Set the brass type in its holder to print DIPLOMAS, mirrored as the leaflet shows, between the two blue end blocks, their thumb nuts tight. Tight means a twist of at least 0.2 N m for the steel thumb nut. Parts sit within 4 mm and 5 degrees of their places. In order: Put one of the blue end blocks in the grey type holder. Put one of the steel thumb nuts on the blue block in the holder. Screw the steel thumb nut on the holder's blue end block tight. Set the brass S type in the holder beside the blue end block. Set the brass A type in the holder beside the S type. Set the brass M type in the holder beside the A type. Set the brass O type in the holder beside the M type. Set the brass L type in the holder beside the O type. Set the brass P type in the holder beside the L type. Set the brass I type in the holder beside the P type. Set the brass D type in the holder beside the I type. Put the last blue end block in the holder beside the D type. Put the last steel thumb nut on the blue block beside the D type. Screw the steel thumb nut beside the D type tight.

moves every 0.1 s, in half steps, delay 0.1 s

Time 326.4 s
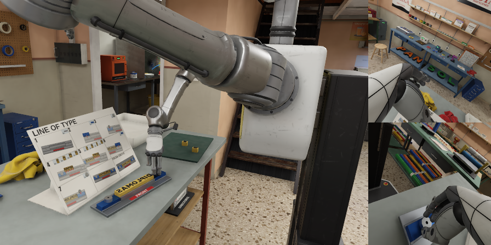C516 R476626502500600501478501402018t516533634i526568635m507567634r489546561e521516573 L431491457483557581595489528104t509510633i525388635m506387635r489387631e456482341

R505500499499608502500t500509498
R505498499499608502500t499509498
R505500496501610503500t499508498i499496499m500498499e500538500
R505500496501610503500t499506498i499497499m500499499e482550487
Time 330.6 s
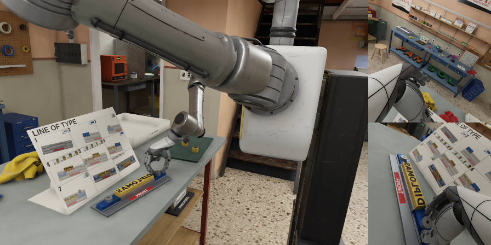C516 R477627502500600500401500488030t515527634i526574635m507573636r489544571e523525574 L431491457483557581595489528104t509510633i525388635m506387635r489387631e456482341

R501500498
R500500496
hold
hold
hold
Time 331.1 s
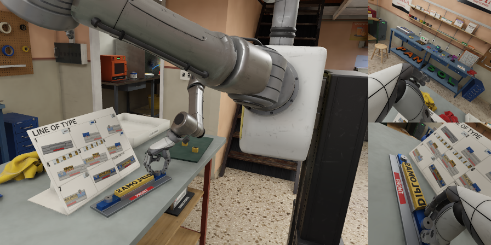C516 R477627501500600500401500488030t515527634i526574635m507573636r489544571e523526574 L431491457483557581595489528104t509510633i525388635m506387635r489387631e456482341

hold
R502496501
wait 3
Rt501503500i500498500m500496499
Rt501507500i500494500m500494499
Rt502510500i500491500m500495500
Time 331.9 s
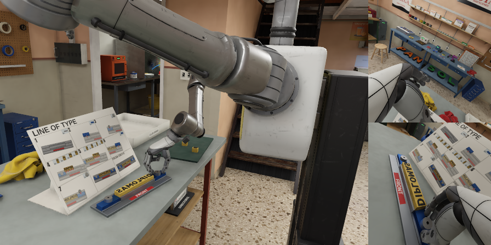C516 R477627501500600500401500488027t515529634i526572635m507571635r489544571e523526574 L431491457483557581595489528104t509510633i525388635m506387635r489387631e456482341

Rt500501500i500496500m500496500
Rt500501499i500501500m500499500
Rt501514496i499495498m500494497r500500499
Rt503528491i498488496m499489495r500500497
Rt504536485i497484494m499484492
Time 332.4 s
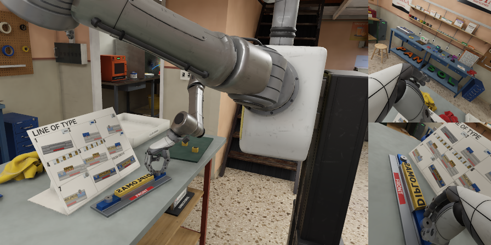C516 R477627501500600500401500488019t516532634i526568635m507568635r489544570e523526574 L431491457483557581595489528104t509510633i525388635m506387635r489387631e456482341

R503498499500506500500t504534486r500500497e493498496
R501498498500516500500t504534485i497484494r500500497e490504494
R501498498500530500500t504533486m500483493r500500497
R500498500500542500500t503530487i498486495m500485493r500500497e481524485
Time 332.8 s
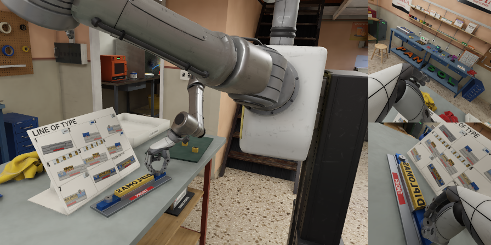C516 R477627501500600500400500495017t516534634i525567635m506568635r489544566e522527573 L431491457483557581595489528104t509510633i525388635m506387635r489387631e456482341

R502498501500548500500t503532487i498485495m499484493r500501497
R503498499502552501500t503534485m498483492r500501497
R503498499502554501500t503533486r500501497e475534476
R503500499500552500500t503533486r500501498
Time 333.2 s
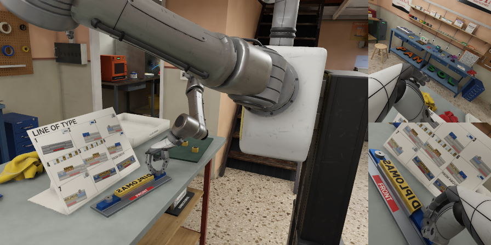C516 R477627501500600500405500530016t516534634i526566635m506568635r489545562e517534569 L431491457483557581595489528104t509510633i525388635m506387635r489387631e456482341

R502498501500552500500t503533486e473528471
R502498501503552499500t503533486r500501499
R502498501503548499500t503533486
R502498501502538501500t503533486m500483492
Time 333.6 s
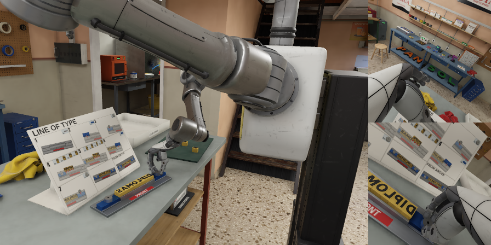C516 R477627501500600500422500563015t516535634i527565635m506568635r489546560e513541563 L431491456483557581595489528104t509510633i525388635m506387635r489387631e456482341

R502498501500524500500t503532486
Rt503533486
Rt503533486
Rt503533486
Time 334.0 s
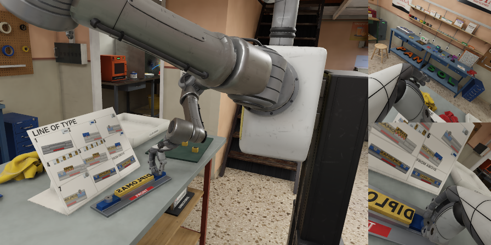C516 R477627501500600500432500573016t516535634i527565635m506568635r489546560e512543562 L431491457483557581595489528104t509510633i525388635m506387635r489387631e456482341

Rt503533486
Rt501517495i498493498m500491497
R503498502500502500500t500499500i500499500m500499500
Ri500501500m500501500
hold
Rt500501500i499501500m500501500
